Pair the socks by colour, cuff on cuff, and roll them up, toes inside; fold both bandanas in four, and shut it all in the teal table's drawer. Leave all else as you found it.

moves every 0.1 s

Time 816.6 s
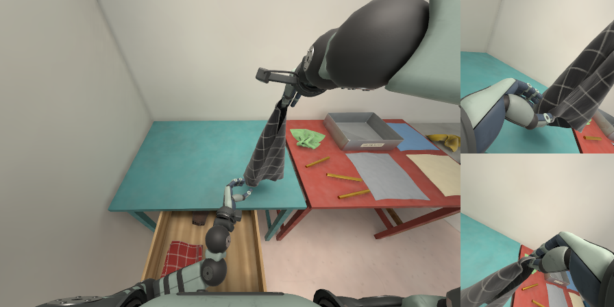C548 R536554343493595530533474591000t512533605i516542605m503537605r489538602e571506251 L514627323580518558559500419032t513483605i517438605m503438605r490437602e442649245 E500548

hold
hold
hold
hold
hold
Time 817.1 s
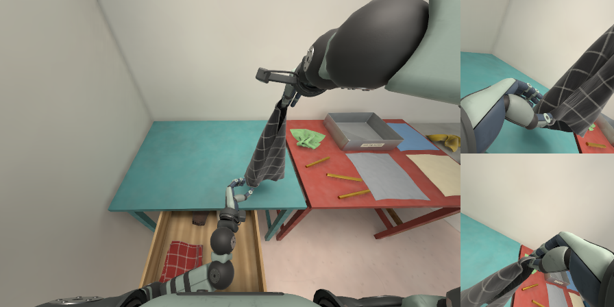C548 R536554343493595530533474591000t512533605i516542605m503537605r489538602e572506251 L514627323578517561562500421032t513483605i517438605m503438605r490437602e445649244 E500548

L499499499
hold
hold
L499499499
hold
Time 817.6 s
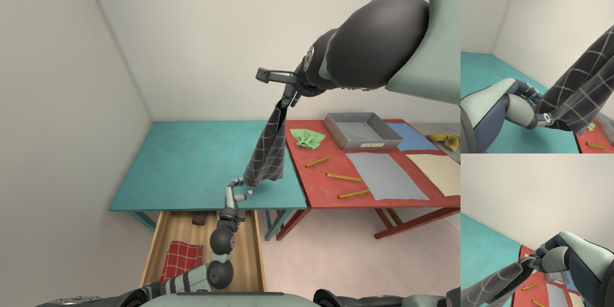C548 R536554343493595530533474591000t512533605i516542605m503537605r489538602e572506251 L514627323578517561562500421032t513483605i517438605m503438605r490437602e444649244 E500548

hold
hold
L505500498500497499500
L509500498499495499500
L508500498
L503500498500499501500
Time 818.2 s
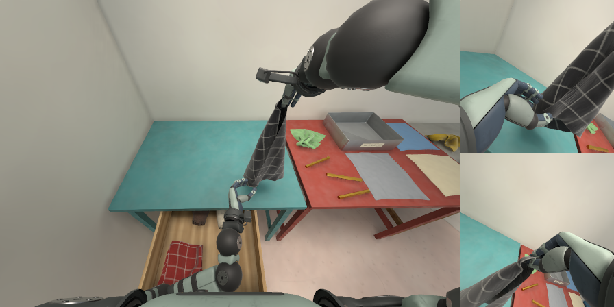C548 R536554343492595530534474591000t512533605i516542605m503537605r489538602e571506252 L516627323575517564565499424032t513483605i517438605m503438605r490437602e450649243 E500548

hold
hold
hold
hold
L502499500500503500500
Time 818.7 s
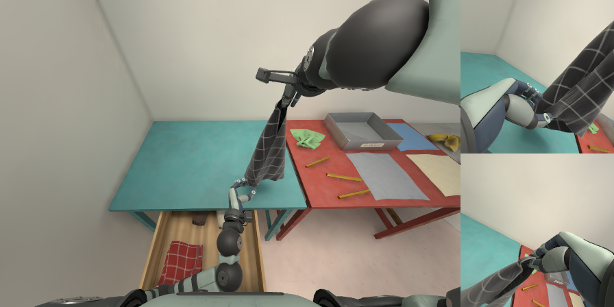C548 R536554343493595530533474591000t512533605i516542605m503537605r489538602e571506252 L517627323575518564565500424032t513483605i517438605m503438605r490437602e450649243 E500548

L503499501500507501500
L503500501499508502500
L504500501499508502500
L509499503
L514499506
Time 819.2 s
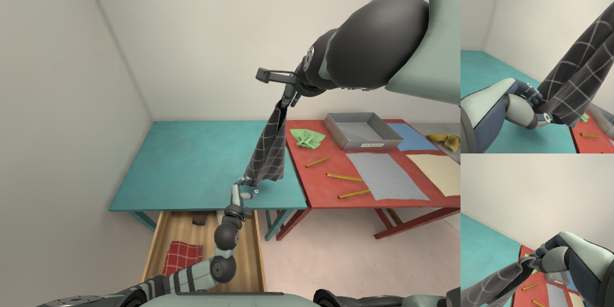C548 R536554343493595530533474591000t512533605i516542605m503537605r489538602e572506251 L521627324581520555556500417032t513483605i517438605m503438605r490437602e446649248 E500548

L518499507
L517499506
L510500503
hold
hold
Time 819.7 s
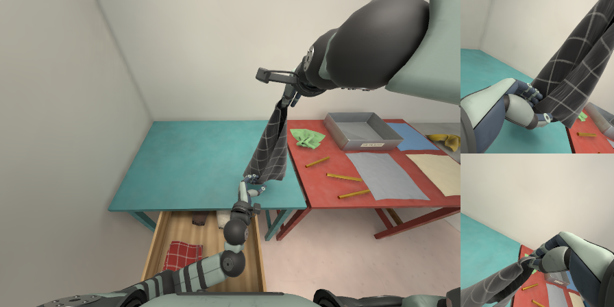C548 R536554343493595530533474591000t512533605i516542605m503537605r489538602e571506251 L526627327581520555556500417032t513483605i517438605m503438605r490437602e451648251 E500548

hold
hold
hold
hold
hold
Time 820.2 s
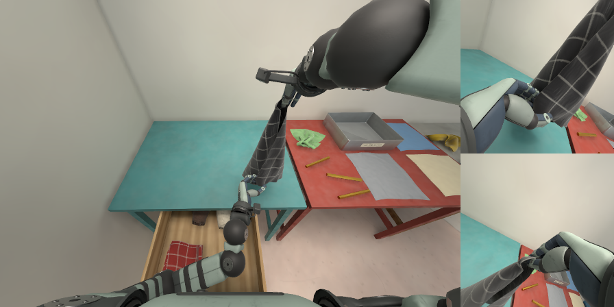C548 R536554343493595530533474591000t512533605i516542605m503537605r489538602e571506251 L526627327581520555556500417032t513483605i517438605m503438605r490437602e451648251 E500548

hold
hold
hold
hold
hold
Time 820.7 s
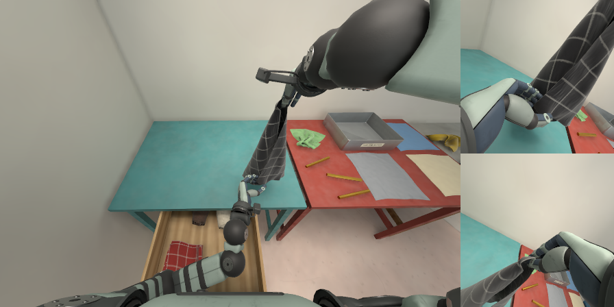C548 R536554343493595530533474591000t512533605i516542605m503537605r489538602e571506251 L526627327581520555556500417032t513483605i517438605m503438605r490437602e451648251 E500548

hold
hold
hold
hold
hold
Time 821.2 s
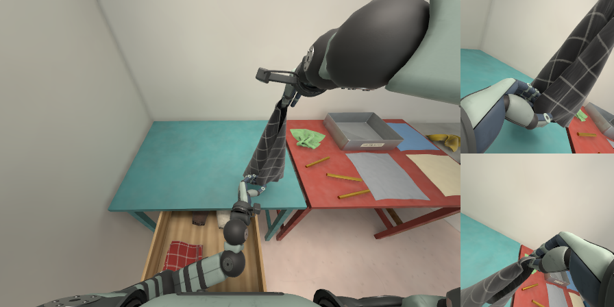C548 R536554343493595530533474591000t512533605i516542605m503537605r489538602e571506251 L526627327581520555556500417032t513483605i517438605m503438605r490437602e451648251 E500548

hold
hold
hold
hold
hold
hold
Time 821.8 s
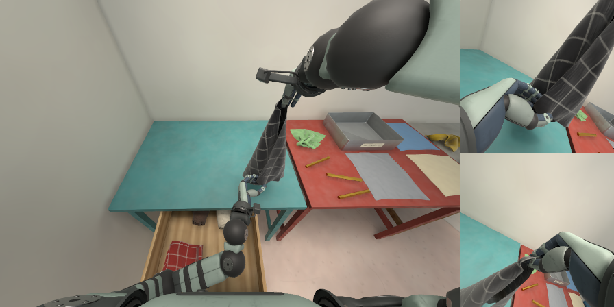C548 R536554343493595530533474591000t512533605i516542605m503537605r489538602e571506251 L526627327581520555556500417032t513483605i517438605m503438605r490437602e451648251 E500548

hold
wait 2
L499499501t500501500m500499500
L498499502t500505500i500496500m500496500r500496500
L498500503t500508500i500492500m500492500r500493500
L498500503r500493500
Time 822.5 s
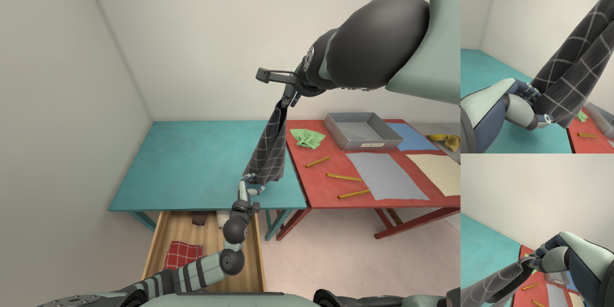C548 R536554343493595530533474591000t512533605i516542605m503537605r489538602e571506251 L526627328581520555556500417039t512486605i517435605m503435605r490434602e451648252 E500548

L498499502
hold
hold
hold
hold
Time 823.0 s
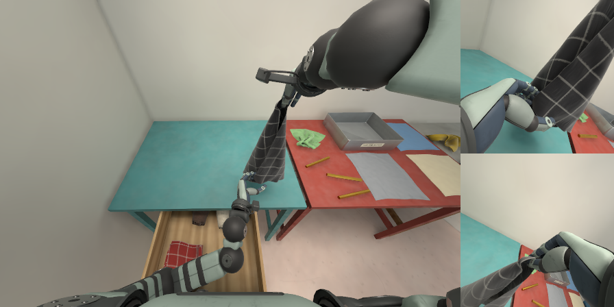C548 R536554343493595530533474591000t512533605i516542605m503537605r489538602e571506251 L525627329581520555556500417047t512490605i517431605m503430605r489430602e450648252 E500548

hold
hold
hold
hold
hold
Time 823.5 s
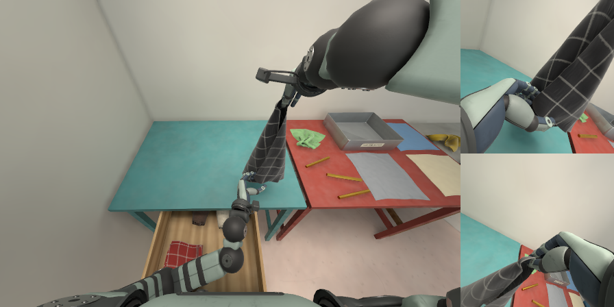C548 R536554343493595530533474591000t512533605i516542605m503537605r489538602e571506251 L525627329581520555556500417047t512490605i517431605m503430605r489430602e450648252 E500548

hold
hold
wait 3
Lt500499500
L500500499t500495500i500504500m500504500r500504500
Lt500494500i500505500m500505500r500505500
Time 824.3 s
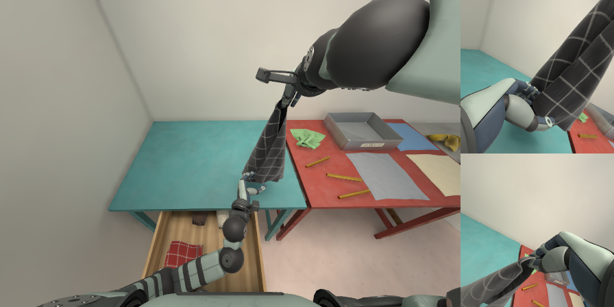C548 R536554343493595530533474591000t512533605i516542605m503537605r489538602e571506251 L525627329581520555556500417046t512489605i517431605m503431605r490431602e450648252 E500548

L501499500i500505500m500505500r500505500
Lt500496500i500505500m500505500r500505500
L500500500t500496500i500505500m500505500r500505500
L500500500t500496500i500505500m500505500r500505500
Lt500496500i500505500m500505500r500505500
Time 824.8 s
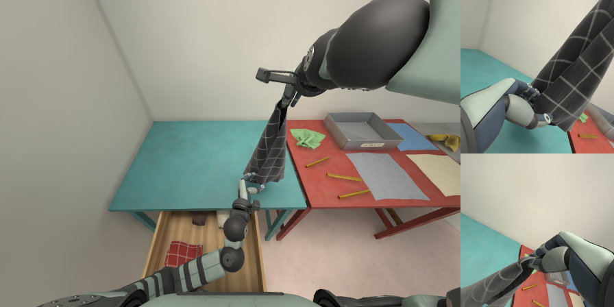C548 R536554343493595530533474591000t512533605i516542605m503537605r489538602e571506251 L526628329581520555556500417031t513482605i517439605m503439605r490439602e451648253 E500548

L501499500t500496500i500505500m500505500r500505500
Lt500496500i500505500m500505500r500505500
Lt500495500i500505500m500505500r500505500
L500500500t500495500i500505500m500505500r500505500
Lt500495500i500505500m500505500r500505500
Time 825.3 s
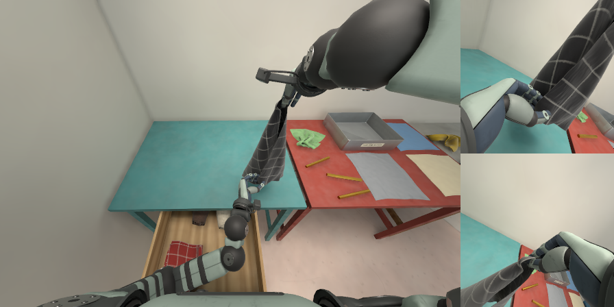C548 R536554343493595530533474591000t512533605i516542605m503537605r489538602e571506251 L526628330581520555556500417017t513476605i517446605m504446605r490446602e451647253 E500548

L500499499t500495500i500505500m500505500r500505500
L500499499t500495500i500506500m500505500r500505500
Lt500495500i500506500m500505500r500505500
Lt500495500i500506500m500506500r500505500
Lt500495500i500506500m500506500r500505500
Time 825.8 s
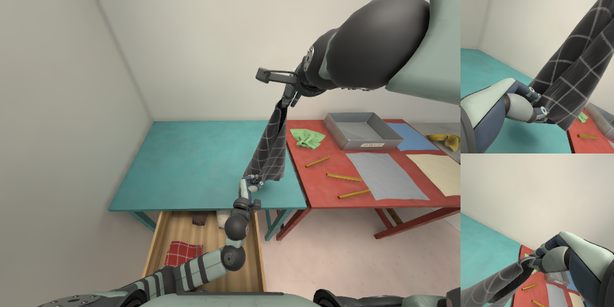C548 R536554343493595530533474591000t512533605i516542605m503537605r489538602e571506251 L527628330581520555556500417004t513470605i517454606m504453606r490453602e451647253 E500548

Lt500494500i500506499m500506500r500505500
Lt500494500i500506498m500506500r500506500
Lt500493499r500506500
Lt500492499i500503499m500502499
Lt501488496i499506498m500504497
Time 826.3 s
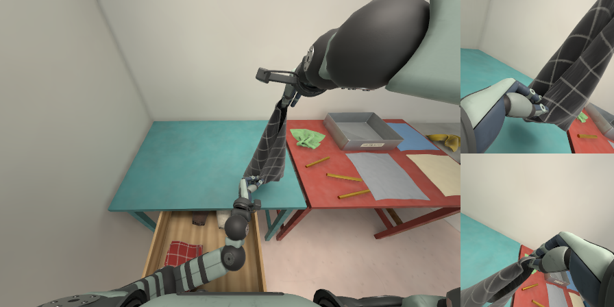C548 R536554343493595530533474591000t512533605i516542605m503537605r489538602e571506251 L527628330581520555556500417000t513467606i518457606m503458607r489461603e451647253 E500548

Lt501482493i499510496m501506496
Lt502477491i498515494m501509496
hold
hold
hold
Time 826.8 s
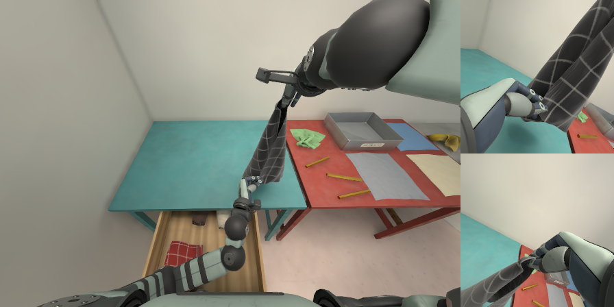C548 R536554343493595530533474591000t512533605i516542605m503537605r489538602e571506251 L527628330581520555556500417000t513465606i518457606m503460606r489462602e451647253 E500548

hold
hold
hold
hold
hold
hold
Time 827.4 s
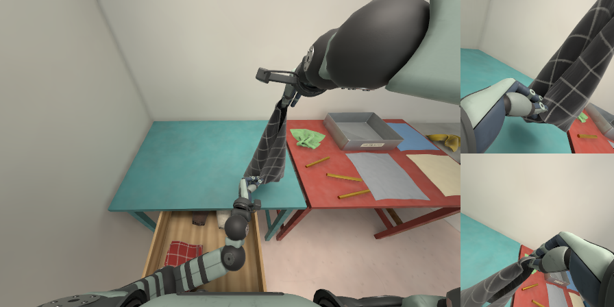C548 R536554343493595530533474591000t512533605i516542605m503537605r489538602e571506251 L527628330581520555556500417000t513465606i518457606m503460606r489462602e451647253 E500548

R499501498498505503500e501503510 L487495496499505503500
R499503498495509506500e500504517 L475491493497510506500
R497504499494510507500e498504517 L470490492497511507500
R497503499494511507500e494502513 L471490492497511507500
R499503498494511506500 L472489492497511507500e443482516
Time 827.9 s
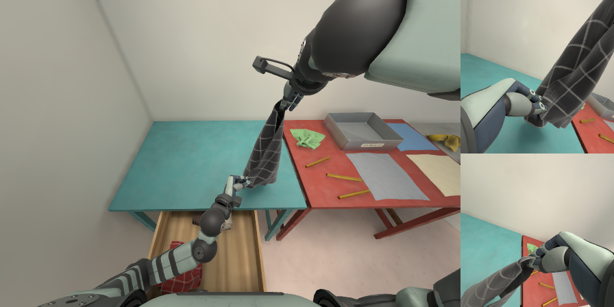C548 R536556342486596523551487585000t512533605i516543606m503537605r489538602e571508257 L514624327587532538540501409000t513465606i518457606m503460606r489462602e433645257 E500548

R500503497494511506500 L473489491498511507500e435472519
R500503497494510506500 L476490491498510507500e434461522
R500503498495509506500 L479493492498509506500e442453524
R500503498495509505500 L480494494498509506500e452448525
R501505498494511505500 L481493497499508508500e461446526
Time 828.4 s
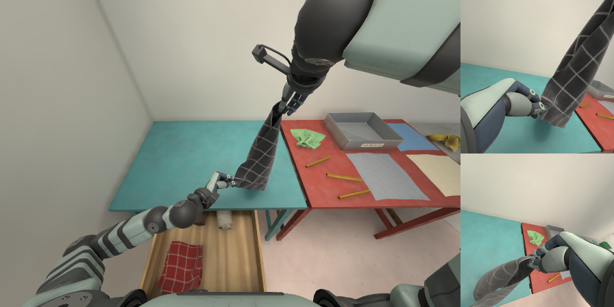C548 R536558341480597517565500576000t512533605i516543606m503537605r489538602e567508261 L503619324588542523525501403000t513464605i518457606m503460606r489462602e402624269 E500548

R502505498494513506500 L480493501500507509500e470447521
R501505498494513506500e487500505 L480492502501507508500e476455512
R501505497495513506500e485499501 L480491502501507508500e481463505
R500505497495513506500e486500503 L481490501501507508500e485468501
R501504497494513506500e487501506 L481489501501507509500e486468499
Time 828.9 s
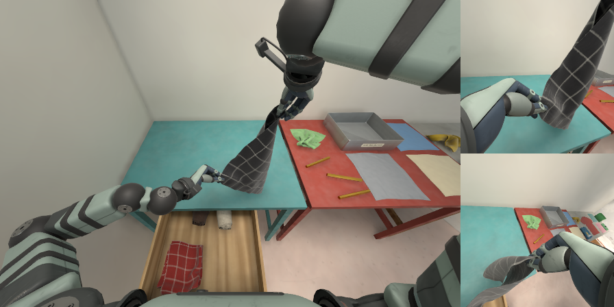C548 R536561341472595512582517554000t513533605i516543606m503537605r489538602e560508263 L490613325582556512511506401000t513464605i518457606m503460606r489462602e389601274 E500548

R502505498494513506500e487501506 L481489502501506509500e487470496
R502506499494513506500e487501505 L481489502501506508500
R502506498494513506500e487501504 L481489502501507508500
R501506497495513506500e490502505 L483488502502506509500
R502506496496513506500 L487487503503504509500
